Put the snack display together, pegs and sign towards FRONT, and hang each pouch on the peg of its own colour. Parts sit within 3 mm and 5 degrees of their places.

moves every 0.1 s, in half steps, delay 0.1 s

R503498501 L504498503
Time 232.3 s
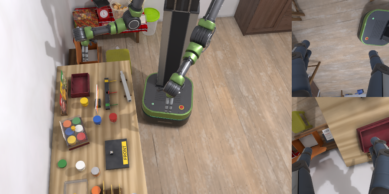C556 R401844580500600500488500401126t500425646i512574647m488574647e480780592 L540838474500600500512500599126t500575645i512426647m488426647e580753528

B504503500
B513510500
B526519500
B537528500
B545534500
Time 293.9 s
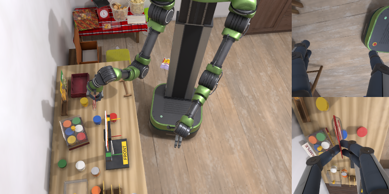C556 R432823466487599500598513512000t500493645i512507647m488509647e493823525 L559893441500600500512500599126t500575645i512426647m488426647e599809494

R646476471502500508500
R645476464502500508500t500508497m500493497
R641474457
R636478442501502506500
R627482426500502504500
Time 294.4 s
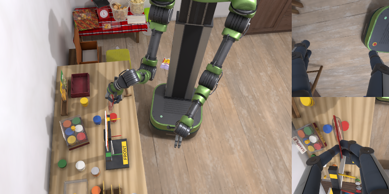C556 R459819460482598500598518511000t500493646i512507647m488509646e507826522 L559893441500600500512500599126t500575645i512426647m488426647e599809494

R610490406499504503500
R594496391498504501500
R574502376497506499500
R559506368497506499500
R541510363497506499500
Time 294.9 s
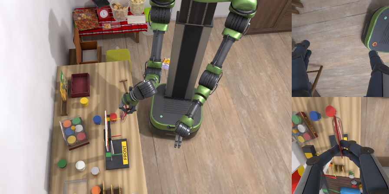C556 R478818440480598500598520509000t500493646i512507647m488509646e516820512 L559893441500600500512500599126t500575645i512426647m488426647e599809494

R528512363497506499500
R511512369496506500500
R501514376
R490512390494504501500
R484512406
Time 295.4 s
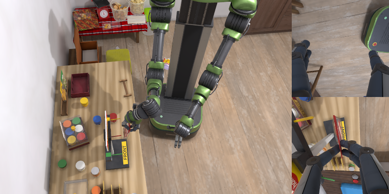C556 R482821415480598500598520504000t500493646i512507647m488509646e518806496 L559893441500600500512500599126t500575645i512426647m488426647e599809495

R482508429
R482506449496500502500
hold
R494500487
hold
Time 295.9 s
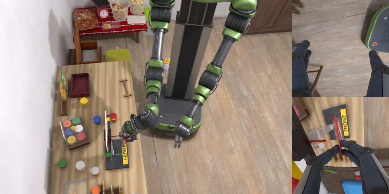C556 R479823402479598499598521503000t500493646i512507647m488509646e517794488 L559893441500600500512500599126t500575645i512426647m488426647e599809495

hold
hold
hold
R487498502499500498500
R473496499499498498500
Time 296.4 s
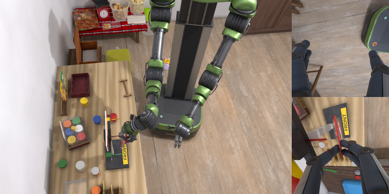C556 R479823402479598498598521503000t500493646i512507647m488509646e516793487 L559893441500600500512500599126t500575645i512426647m488426647e599809495

R462496498
R462498498
R466498498499498503500
R476498500499498507500
R483498501499498512500
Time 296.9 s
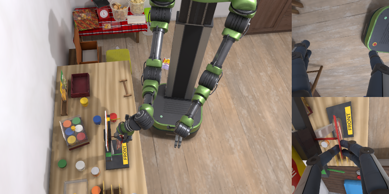C556 R473823401480598498598520504000t500493646i512507647m488509646e513792487 L559893441500600500512500599126t500575645i512426647m488426647e599809495

R490500502499498516500
R494500501498498519500
R496500502497498521500
R496500502497498521500
R496500502497498521500
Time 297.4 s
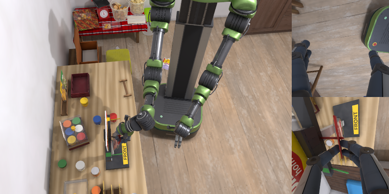C556 R470823401470595496595531505000t500493646i512507647m488509646e514793488 L559893441500600500512500599126t500575645i512426647m488426647e599809495

R495500503497498521500
R495500503497498521500
R495502503497498521500
R496500502497498521500
R496500502498498519500
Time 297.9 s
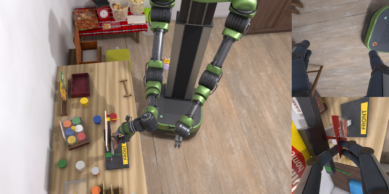C556 R468824400457590494590543506000t500493646i512507647m488508646e517797490 L559893441500600500512500599126t500575645i512426647m488426647e599809495

R497500504498498519500
R497500504
hold
hold
Rt500510495i500493497
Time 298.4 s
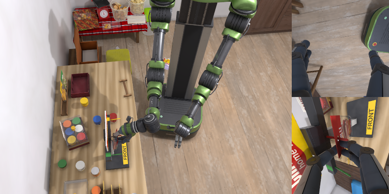C556 R467824400449586492585552506000t500492646i512507647m488508646e518799491 L559893441500600500512500599126t500575645i512426647m488426647e599809495

hold
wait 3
R499498503
hold
hold
R502498504t500505498i500496499m500497499
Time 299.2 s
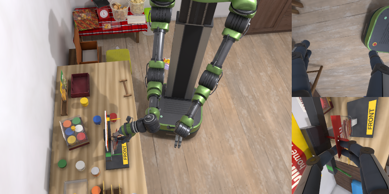C556 R467824400449586492585552506000t500493646i512507647m488508646e518799491 L559893441500600500512500599126t500575645i512426647m488426647e599809495

Rt500501500i500499500m500499500
Rt500499500i500502500m500502500
Rt500497500i500503500m500503500
Rt500497499i500504500m500504500
Rt500492499i500508499m500508500
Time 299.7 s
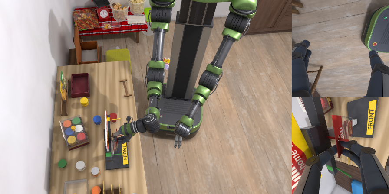C556 R467824401449585492585552506002t500490646i512509647m488510646e518800491 L559893441500600500512500599126t500575645i512426647m488426647e599809495

Ri500506499m500506500
Rt500495500m500503501
Rt500499500
Rm500499500
R504498503
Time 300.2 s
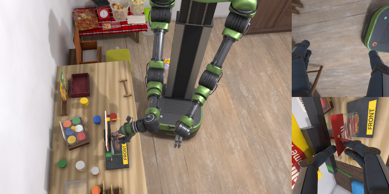C556 R467824401449585492585552506015t500483646i512516646m488516647e518800491 L559893441500600500512500599126t500575645i512426647m488426647e599809495

hold
R506498504
hold
R506496504
hold
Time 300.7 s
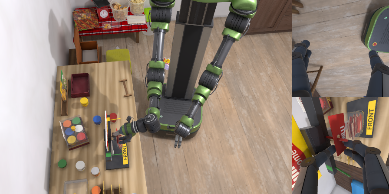C556 R468824401449585492585552506014t500483646i512516646m488515647e518800491 L559893441500600500512500599126t500575645i512426647m488426647e599809495

hold
hold
hold
hold
hold
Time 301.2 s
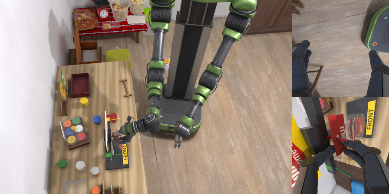C556 R468824401449585492585552506014t500483646i512516646m488515647e518800492 L559893441500600500512500599126t500575645i512426647m488426647e599809495

hold
hold
hold
hold
hold
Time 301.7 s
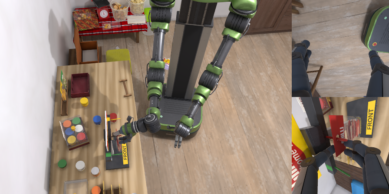C556 R468824401449585492585552506014t500483646i512516646m488515647e518800492 L559893441500600500512500599126t500575645i512426647m488426647e599809495

R503496501
R504482494
R506464484
R515444475
R526430470t500497500i500503500m500504500
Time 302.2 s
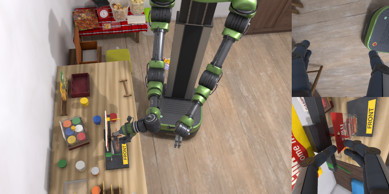C556 R468821399449585492585552506014t500483646i512516646m488515647e519798491 L559893441500600500512500599126t500575645i512426647m488426647e599809495

R538416469499500498500
R541404474500500496500m500503500
R516388492501502493500
R482378513503502488500
R444380536501502484500
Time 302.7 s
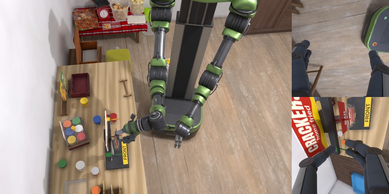C556 R474805394450587493586550506020t500481646i512519646m488518647e521787484 L560893441500600500512500599126t500575645i512426647m488426647e599809495

R416390551502500481500
R396412565502500481500
R384434573501498479500
R379462580499498480500
R376488583499498480500
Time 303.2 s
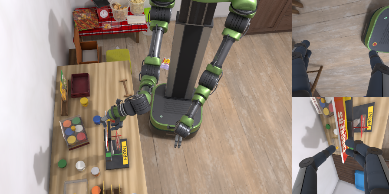C556 R457787404462592494592539506021t500480646i512519646m488518647e510783483 L559893441500600500512500599126t500575645i512426647m488426647e599809495

R376514583500496482500
R378534584499496483500
R382552583499496485500
R387562583498496486500
R392568585498496486500
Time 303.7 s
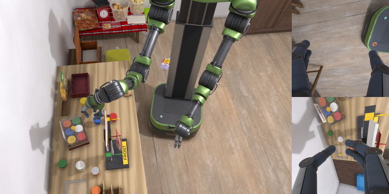C556 R433792419473596493596527508021t500480646i512519646m488518647e494789490 L559893441500600500512500599126t500575645i512426647m488426647e599809495

R395572586498496486500
R398574584498496486500
R398576584498496486500
R399578586498496486500
R400578587496496486500
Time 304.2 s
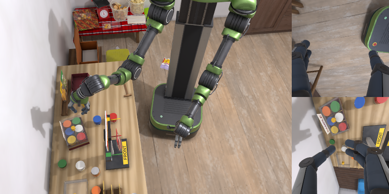C556 R412806434483598491598518511021t500480646i512519646m488518647e482797502 L559893441500600500512500599126t500575645i512426647m488426647e599809495

R401578589496496486500
R403578588494496487500
R403578590494496487500
R406576591494496487500
R407578593494496487500
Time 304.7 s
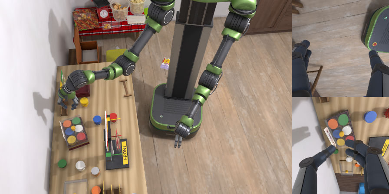C556 R393821450493599488599509513021t500480646i512519646m488518647e472802514 L559893441500600500512500599126t500575645i512426647m488426647e599809495

R410578594495496489500
R415574591493498490500
R423568585494498492500
R439554571495498494500
R453540555496498495500
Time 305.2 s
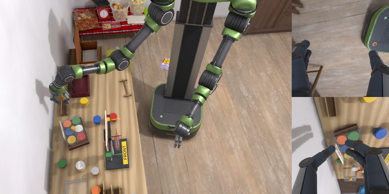C556 R376836467501599485599502515021t500480646i512519646m488518647e463803525 L559893441500600500512500599126t500575645i512426647m488426647e599809495

R472524535
hold
hold
hold
hold
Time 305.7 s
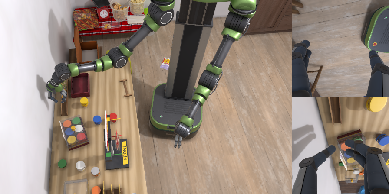C556 R371841472503599483599500516021t500480646i512519646m488518647e460802529 L559893441500600500512500599126t500575645i512426647m488426647e599809494

hold
hold
hold
R504496500
hold
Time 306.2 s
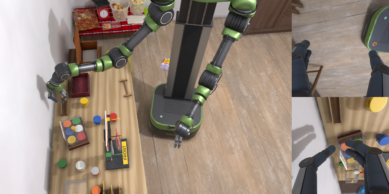C556 R371841473502599483599500516021t500480646i512519646m488518647e460802529 L559893441500600500512500599126t500575645i512426647m488426647e599809494

hold
hold
B497499500
B487496500
B472493500
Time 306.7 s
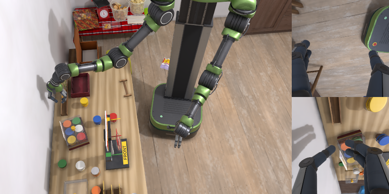C556 R371841473502599483599500516021t500480646i512519646m488518647e460802529 L559893442500600500512500599126t500575645i512426647m488426647e599809495

B457489500
B447486500
B441484500
B440484500
B443485499
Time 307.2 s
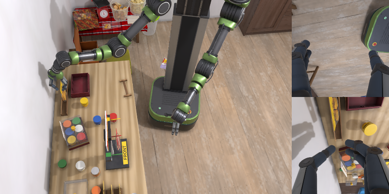C556 R368840499502598483599500515021t500480646i512519646m488518647e457803552 L556893467500600500512500599126t500575645i512426647m488426647e596810517

B451487500
B463490500
R504498498 B477494500
hold
hold
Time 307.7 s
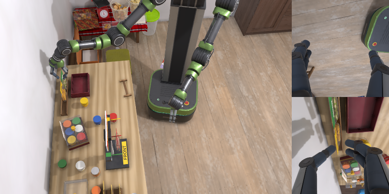C556 R365840519502598483599500515021t500480646i512519646m488518647e454802574 L553893488500600500513500599126t500575645i512426647m488426647e592808539

hold
hold
hold
hold
hold
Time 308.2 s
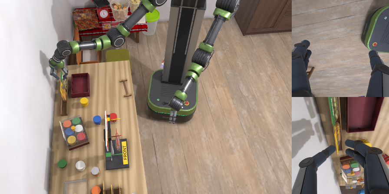C556 R365841518502599483599500515021t500480646i512519646m488518647e454802575 L553893486500600500513500599126t500575645i512426647m488426647e593809540

hold
hold
hold
hold
hold
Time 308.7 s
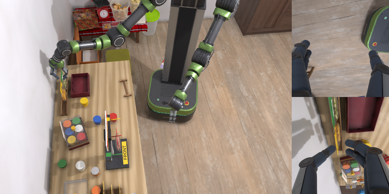C556 R365841518502599483599500515021t500480646i512519646m488518647e454802575 L553893487500600500513500599126t500575645i512426647m488426647e592809540

hold
hold
hold
hold
R496508500
R490522498
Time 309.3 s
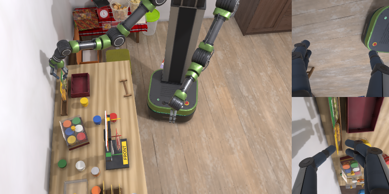C556 R365841518502599483599500515021t500480646i512519646m488518647e454802575 L553893487500600500513500599126t500575645i512426647m488426647e592809540

R483540497500502500500
R482554495
R485556496499502503500
R493554499
R498548501
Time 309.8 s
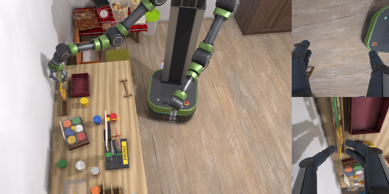C556 R362848517503599483599500515021t500480646i512519646m488518647e452800574 L553893487500600500513500599126t500575645i512426647m488426647e592809540

R504540503
R504526503
hold
R503504501
Rt500505500i500496500m500496500
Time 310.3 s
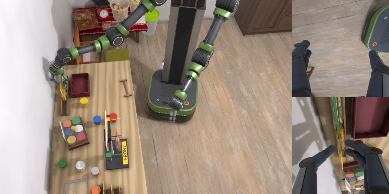C556 R362856517502599483599501515021t500480646i512519646m488518647e453801574 L553893487500600500513500599126t500575645i512426647m488426647e592809540

Rm500495500
Rt500505500i500496500m500495500
Rt500505500i500496500m500495500
Rt500505500i500496500m500495500
Rt500505500i500496500m500495500
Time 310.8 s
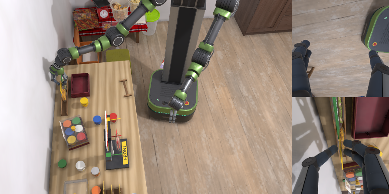C556 R362856517501599483599501515010t500486646i512514646m488513647e453801574 L553893487500600500513500599126t500575645i512426647m488426647e592809540

Rt500506500i500495500m500495500
Rt500506500i500495500m500495500
R504494503t500504500i500495500m500495500
R504480503t500502499i500499499m500498499
R504466503t500505497i500497498m500496498
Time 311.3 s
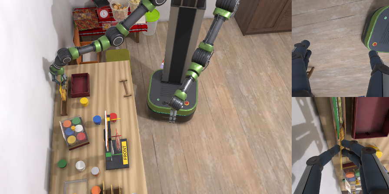C556 R362856517501599483599501514000t500492646i512509647m488508647e453801574 L553893487500600500513500599126t500575645i512426647m488426647e592809540

R503446501t500509495i500495497m500494496
R503434501t500509495i500494497
R503434501i500494498m500493497
R504444503
R502462504t500508497
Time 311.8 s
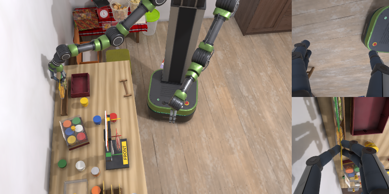C556 R362847517501598483599501514000t500494645i512509646m488508646e453800574 L553893487500600500513500599126t500575645i512426647m488426647e592809540

hold
hold
R503494501
hold
hold
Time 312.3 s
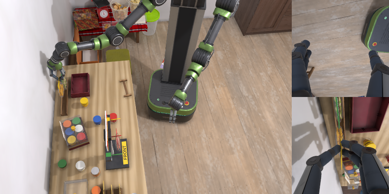C556 R362843517501599483599501514000t500494645i512509646m488508647e452800574 L553893487500600500513500599126t500575645i512426647m488426647e592809540

hold
R514484491
R525470479
R549454459498498501500
R570444442
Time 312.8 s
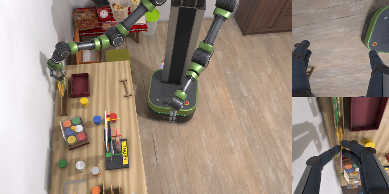C556 R363841515501599483599501515000t500494645i512509646m488508647e453800573 L553893487500600500513500599126t500575645i512426647m488426647e593809540

R594446427498496501500
R610454419
R622466416
R628478415501496502500
R629488417
